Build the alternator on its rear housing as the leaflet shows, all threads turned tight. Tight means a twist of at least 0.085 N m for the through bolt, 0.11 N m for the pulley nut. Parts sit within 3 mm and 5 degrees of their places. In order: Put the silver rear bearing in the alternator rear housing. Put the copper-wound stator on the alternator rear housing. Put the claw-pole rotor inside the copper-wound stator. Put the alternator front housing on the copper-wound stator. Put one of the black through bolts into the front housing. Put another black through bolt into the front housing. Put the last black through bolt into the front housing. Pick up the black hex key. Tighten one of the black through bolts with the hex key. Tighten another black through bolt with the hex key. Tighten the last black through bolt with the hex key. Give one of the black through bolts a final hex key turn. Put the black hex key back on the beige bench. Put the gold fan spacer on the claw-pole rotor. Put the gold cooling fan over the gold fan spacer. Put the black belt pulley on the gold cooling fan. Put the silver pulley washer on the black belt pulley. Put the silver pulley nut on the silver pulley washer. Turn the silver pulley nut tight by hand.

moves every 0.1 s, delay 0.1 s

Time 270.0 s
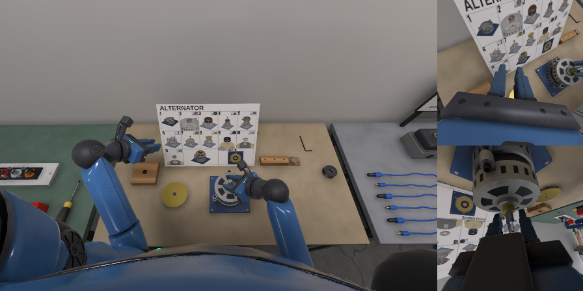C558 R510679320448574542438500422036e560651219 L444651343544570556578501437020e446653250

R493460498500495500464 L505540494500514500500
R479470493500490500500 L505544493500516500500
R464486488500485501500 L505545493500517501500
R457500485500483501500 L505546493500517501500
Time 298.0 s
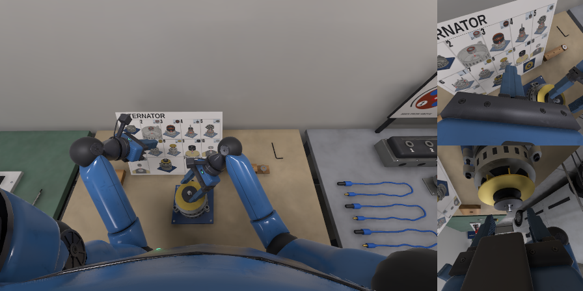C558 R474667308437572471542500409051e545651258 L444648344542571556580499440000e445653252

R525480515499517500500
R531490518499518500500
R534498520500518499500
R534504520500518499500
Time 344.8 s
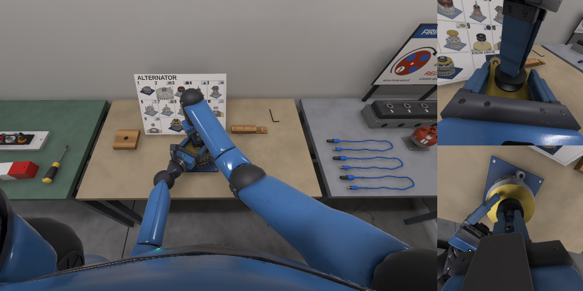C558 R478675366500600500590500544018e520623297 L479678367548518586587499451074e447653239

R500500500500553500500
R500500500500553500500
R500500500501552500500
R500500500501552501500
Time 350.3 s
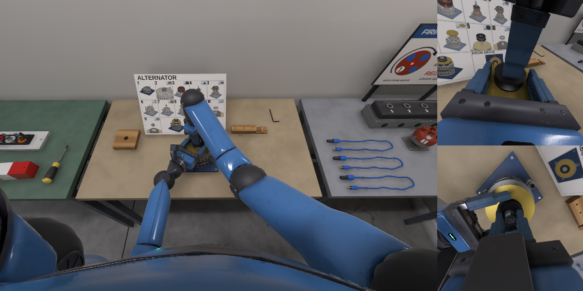C558 R479675366500600500542500591027e520623297 L479678367548518586587500451069e447653238

R500499500500451500500
R500500500500463500500
R500500500500483500500
hold
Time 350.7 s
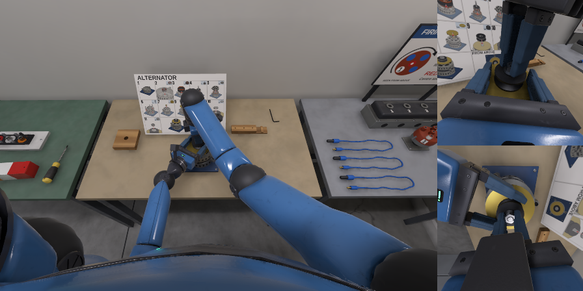C558 R479675366500600500475500597018e520623297 L479678367548518586587500451069e447653238

hold
R500500500500500500500 L500500500500500500460
L500500500500500500460
L500500500499500500460
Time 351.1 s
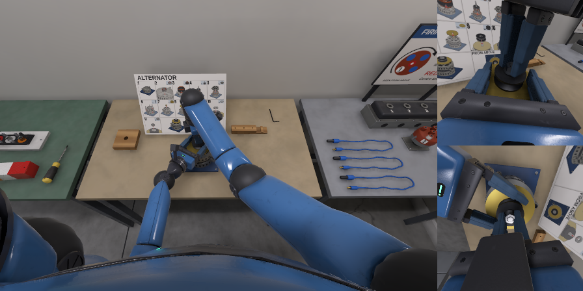C558 R478675366500600500472500596018e520623297 L479678367548518586587500451064e447653238

L500500500499500500460
L500500500500500500490
L500500500500500500490
R500500500500511500500 L500500500500500500490
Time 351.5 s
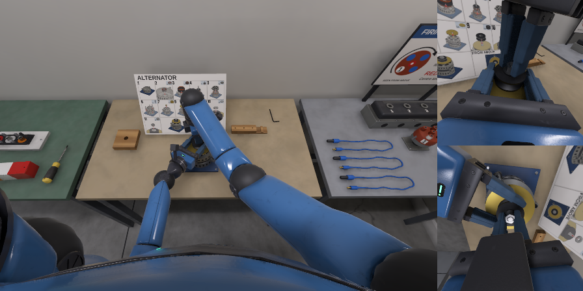C558 R478675366500600500472500596018e520623297 L479678367548518586587499451058e447653238

R500500500500531500500
R500500500500545500500
R500500500500549500500
R500500500500549500500
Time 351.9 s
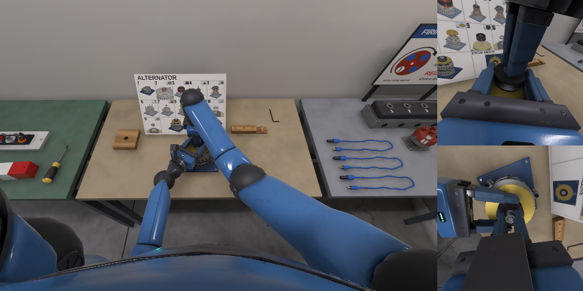C558 R478675366500600500522500598018e520623297 L479678367548518586587500451058e447653238

R500500500500549500500
R500500500500549500500
R500500500500549500500
R500500500500549500500
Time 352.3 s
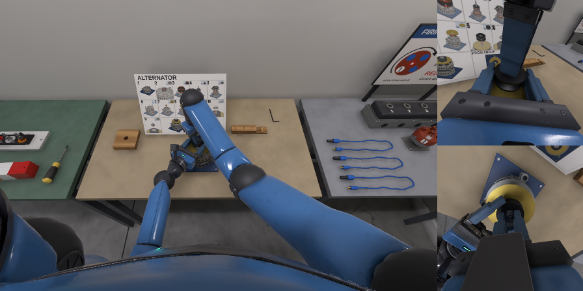C558 R478675366500600500583500556018e520623297 L479678367548518586587500451058e447653238

R500500500500549500500
R500500500500549500500
R500500500500549500500
R500500500501549500500
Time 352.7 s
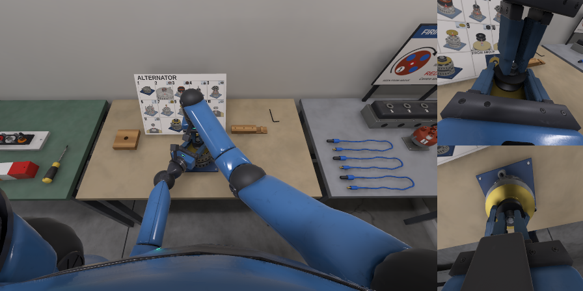C558 R478675365500600500599500484018e520623297 L479678367548518586587500451058e447653238

R500500500501548500500
R500500500500549501500
R500500500500549501500
R500500500500549500500
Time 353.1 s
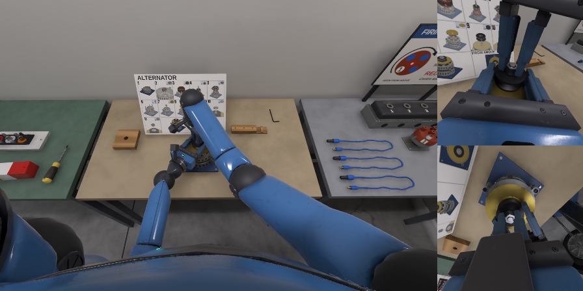C558 R478675365500600500561500420018e520623297 L479678367548518586587500451058e447653238

R500500500500549500500
R501500500500543500500
R501500500500533500500
R501500500500526500500
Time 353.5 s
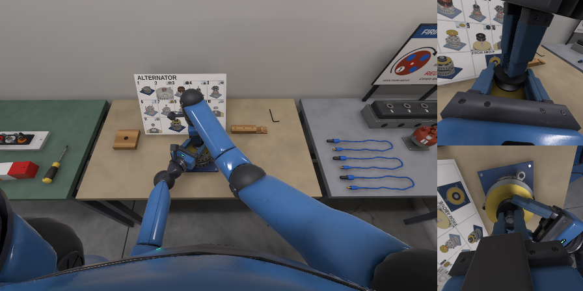C558 R478675366500600500497500400018e520623297 L479678367548518586587500451058e447653238

R500500500500524500500
R500500500500523500500
R500500500500523500500
R501500500500519500500
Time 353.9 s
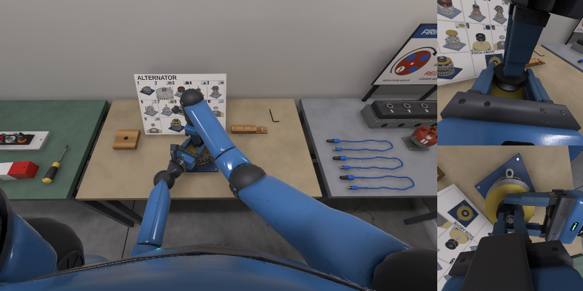C558 R478675366500600500459500409019e520623297 L479678367549518585587500450058e447653239

hold
R500500500501504500500
hold
R500500500500502500500
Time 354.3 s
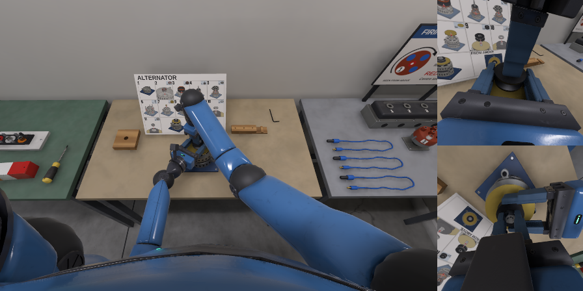C558 R478675366500600500452500412019e520623297 L479678367549518585587500450058e447653239

R500500500500498500500
R500500500500490500500
R500500500500484500500
R500500500500482500500
R500500500500486500510 L500500500500499500516
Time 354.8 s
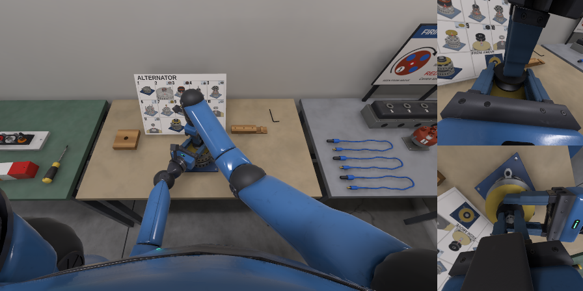C558 R478675366500600500464500407019e520623297 L479678367548518586587500451058e447653239

hold
R500500500500498500500
hold
hold
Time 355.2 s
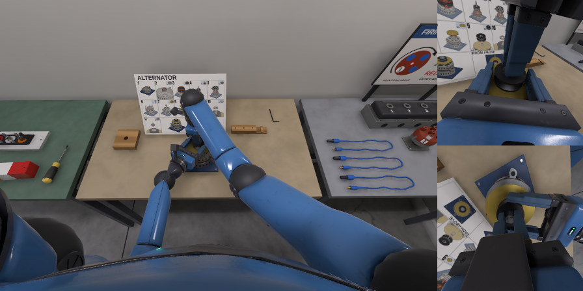C558 R478675366500600500476500403021e520623297 L479678367547518586588500452070e447653238

hold
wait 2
R501488499 L494497489
R505478498501501501500 L487494478
R518476493504505504500 L482489470499501502500
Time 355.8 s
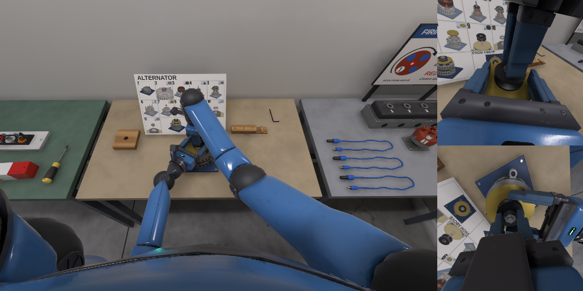C558 R479672365500600500477500403029e520624296 L477678364548518586588500452074e447652233

R533479487506509507500 L481483467499503505500
R542483485508510509500 L482474475499506510500
R545486485509510509500 L483467485497508515500
R546489486509510509500 L482465491496509516500
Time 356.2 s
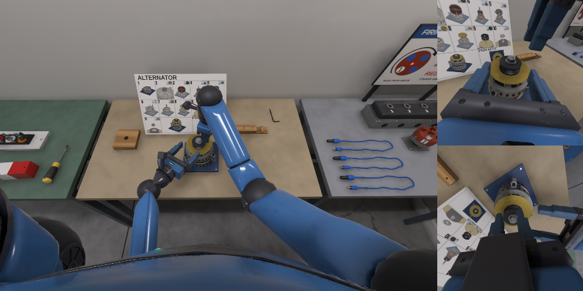C558 R493663361489599512464507407029e534638286 L469668353551525582584508446074e451650226

R546491486508510509500 L481465493496509516500
R546491485506510508500 L480465494497508516500
R546491484505510508500 L479464494497508517500
R546491483505510508500 L478464493496509517500
